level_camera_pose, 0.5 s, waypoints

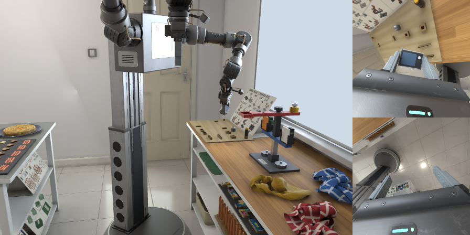R 8 71 998, 0 100 0, -3 0 -100, 110. L 310 419 1785, 8 90 43, -42 43 -80, 57. Base. Camera 629, 0 26 97, 100 0 0
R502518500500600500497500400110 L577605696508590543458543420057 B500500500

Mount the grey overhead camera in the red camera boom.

L587584651539590522497525403048
